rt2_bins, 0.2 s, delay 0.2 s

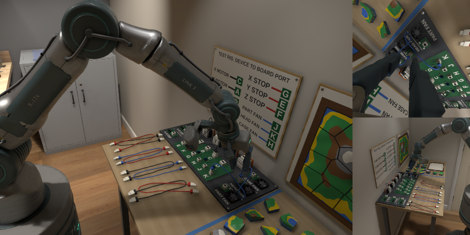R 699 93 111, 33 12 -94, -80 56 -21, 26. Base. Camera 431 -500 628, 9 87 -49, 100 -8 5

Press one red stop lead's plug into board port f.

0 121 127 134 90 124 160 173 128 128 128
